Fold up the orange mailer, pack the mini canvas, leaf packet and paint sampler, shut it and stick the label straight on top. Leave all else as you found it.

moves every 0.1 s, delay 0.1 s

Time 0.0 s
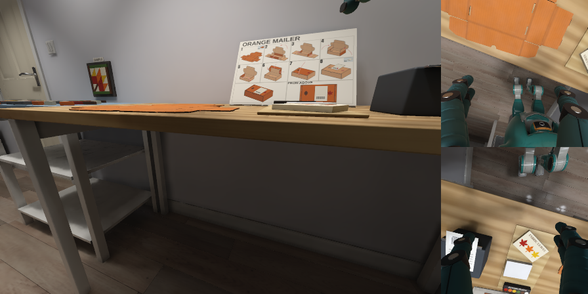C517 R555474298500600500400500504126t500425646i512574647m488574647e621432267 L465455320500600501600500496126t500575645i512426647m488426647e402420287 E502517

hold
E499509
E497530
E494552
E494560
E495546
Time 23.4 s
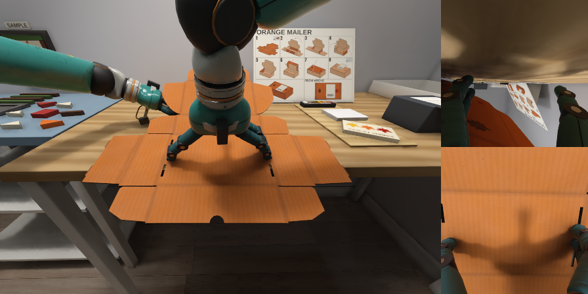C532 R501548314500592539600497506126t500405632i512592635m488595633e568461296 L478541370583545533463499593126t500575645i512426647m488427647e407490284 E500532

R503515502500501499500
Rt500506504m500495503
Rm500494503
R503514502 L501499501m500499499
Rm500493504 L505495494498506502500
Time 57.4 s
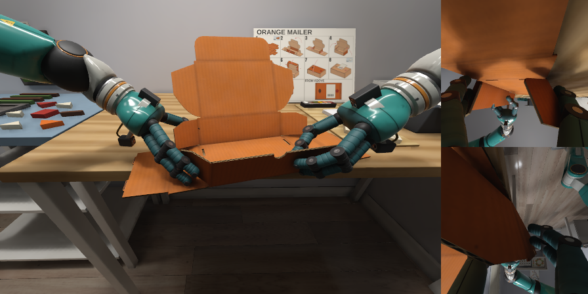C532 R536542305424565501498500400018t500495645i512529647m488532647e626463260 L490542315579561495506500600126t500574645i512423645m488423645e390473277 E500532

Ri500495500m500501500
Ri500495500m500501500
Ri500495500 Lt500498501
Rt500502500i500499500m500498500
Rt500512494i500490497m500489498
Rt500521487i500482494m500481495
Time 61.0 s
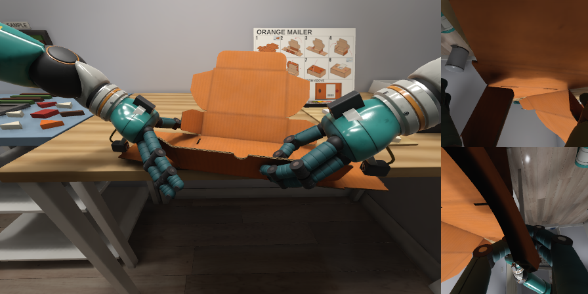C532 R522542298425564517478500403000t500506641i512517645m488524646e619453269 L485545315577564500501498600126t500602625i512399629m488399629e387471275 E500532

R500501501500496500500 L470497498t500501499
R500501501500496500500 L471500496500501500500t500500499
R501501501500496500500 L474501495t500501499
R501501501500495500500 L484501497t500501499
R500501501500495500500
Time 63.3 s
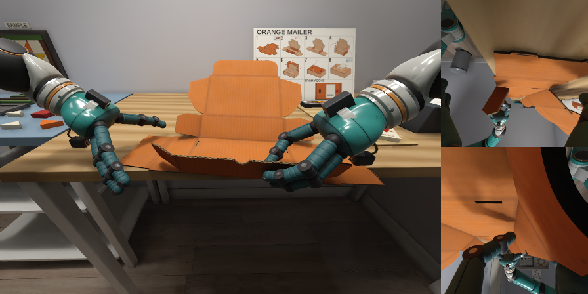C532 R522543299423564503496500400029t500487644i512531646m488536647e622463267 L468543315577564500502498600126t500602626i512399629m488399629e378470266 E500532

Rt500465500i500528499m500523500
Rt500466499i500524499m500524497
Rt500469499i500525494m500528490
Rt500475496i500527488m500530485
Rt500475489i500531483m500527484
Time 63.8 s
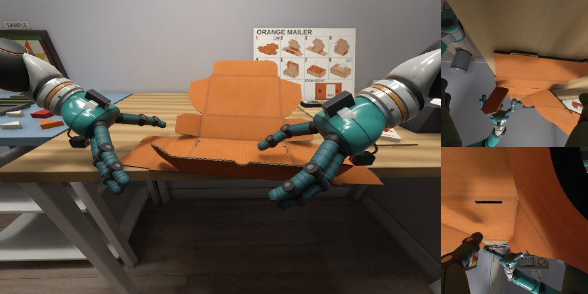C532 R522542299423564503496500400123t500434646i512571646m488575644e622463267 L468543315577564500502498600126t500602626i512399629m488399629e378470266 E500532

Rt500480488i500523486
Rt500485490i500511493
Rt500491494i500499500
Rt500497497i500495503m500499500
Ri500494503m500497502
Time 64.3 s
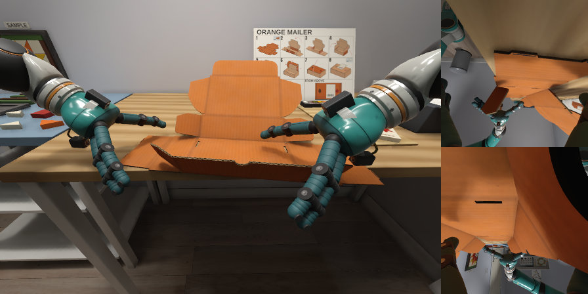C532 R522542299423564503496500400126t500405633i512600630m488601629e622463267 L468543315577564500502498600126t500602626i512399629m488399629e378470266 E500532

R501499499m500495503
R506495498m500496503
R513489496m500497502
R518482494
R520477493501499499500i500501500
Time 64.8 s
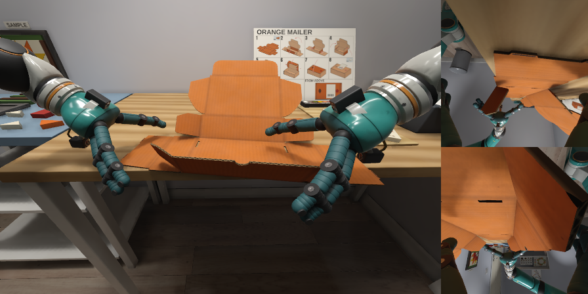C532 R525540298423564504495500400126t500405632i512594634m488595633e624461264 L468543315577564500502499600126t500602626i512399629m488399629e378470266 E500532

R520473495503494496500
R519473499506488492500
R512478504510481488500
R504484508513477485500
R499489510514475483500
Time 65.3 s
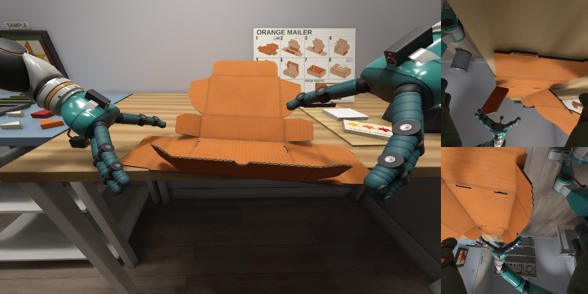C532 R535527297431572498513509401126t500405632i512595633m488595634e628450256 L468543315577564500502498600126t500602626i512399629m488399629e378470266 E500532

R498493511514475483500
R497496511514475483500e479487523
R496499512514475483500e476487524
R493504514514474483500e471490527
R491508515515474483500e470492526
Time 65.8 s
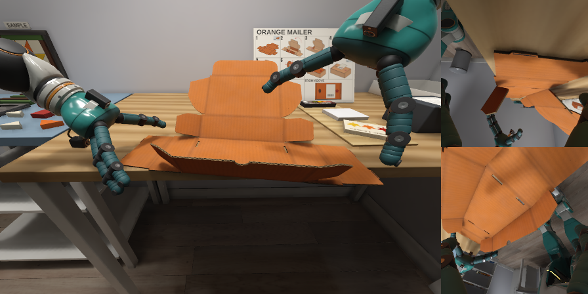C532 R535524303460591493562521424126t500405632i512595634m488595634e617443268 L468543315577564500502498600126t500602626i512399629m488399629e378470266 E500532

R490511515515475483500e468494525
R490513516514475484500e466496524
R490516516514475483500
R490519515514476484500
R492528512512481487500
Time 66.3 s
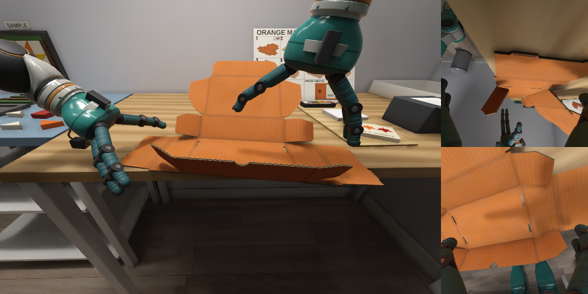C532 R531531312492599507595510469126t500405632i512595634m488595634e599441282 L468543315577564500502499600126t500602626i512399629m488399629e378470266 E500532

R496537509509486491500
R498537505505492495500
R500532503502497498500
R500526501501499499500e491514506
R500521500
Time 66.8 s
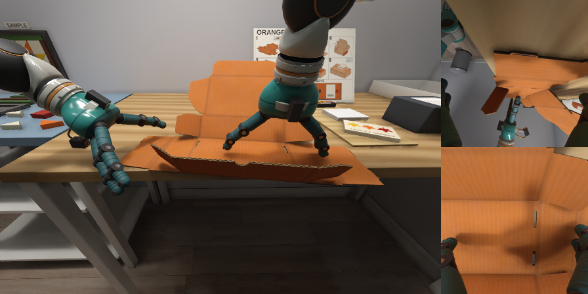C532 R529548317504598520600498493126t500405632i512595634m488595634e588450289 L468543315577564500502498600126t500602626i512399629m488399629e378470266 E500532

R501515499
Rt500504503
Rt500508505i500496502m500494504
Rt500513508i500493504m500490506
Rt500516510i500490506m500487508
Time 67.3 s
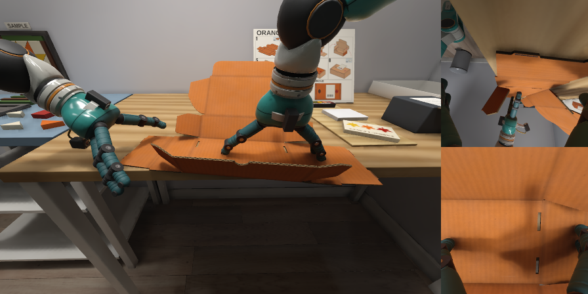C532 R529550318504598521600497493126t500403630i512594634m488598631e587451291 L468543315577564500502498600126t500602626i512399629m488399629e378470266 E500532

R503514497499497500500t500517510 L503500501
R503514496499495500500t500516510 L506501501
R502514495499493500500 L507501502
R502514494499492500500t500513508i500494503m500489507 L506501502
R503514494500491500500t500511508i500495503m500490507 L506501501
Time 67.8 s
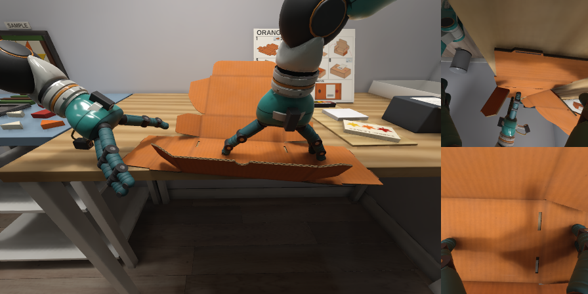C532 R528550317503598521600498496126t500404631i512592635m488598631e587450290 L470544315577564500502499600126t500602626i512399629m488399629e379471267 E500532

R503515494499490499500t500509506i500497502m500491506 L507501501500501500500
R502515495499489499500t500508506m500492506 L507501501
R503515495499490499500t500507505i500498501m500493505 L507502502
R503515497499494499500 L507502502
R503514499499497499500m500492505 L506501501
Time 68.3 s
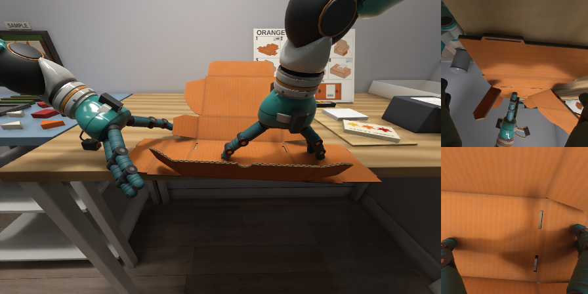C532 R528550316501598522600498505126t500404631i512592635m488598631e589450290 L473544315577564499502498600126t500602626i512399629m488399629e381471269 E500532

L504500501
Ri500498501
Rt500506504i500499501m500494504
Rt500505503i500501500m500495503
R503514499t500504503
Rt500505504i500499500
Rt500508506i500497502m500492505 L500501502
Rt500511508i500495503m500491506 L500501503
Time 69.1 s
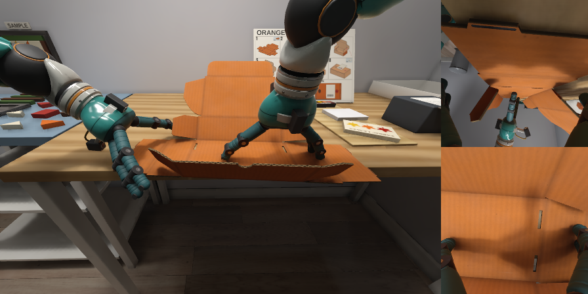C532 R528550316501598522600497505126t500403630i512592635m488597632e588450290 L475545315577564499502498600126t500602626i512399629m488399629e382472270 E500532

Rt500511507
R503514499499498500500t500508506i500497502m500493505
Rt500506504i500499501m500494504
Rt500505503i500499500m500495503
Ri500499500 L506501505500502500500
Rt500507505i500498501m500493504 L518502511500505500500
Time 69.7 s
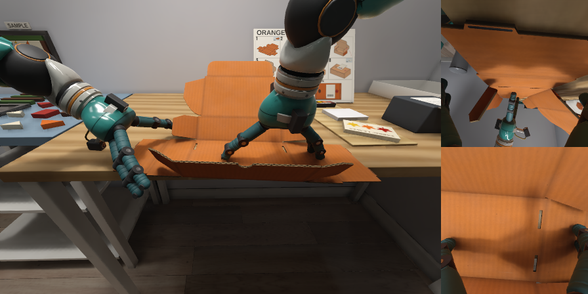C532 R528550316501598521600497505126t500403630i512592635m488597632e589450290 L475545315577564499503498600126t500602626i512399629m488399629e382472270 E500532

Rt500508506i500497502m500492505 L525503513500506500500
Rt500510507i500496503m500491506 L525503510500504500500
Rm500492505 L522502506500502500500
Rt500509506i500497502 L520502502
Rt500508505i500498501m500493504 L515502501
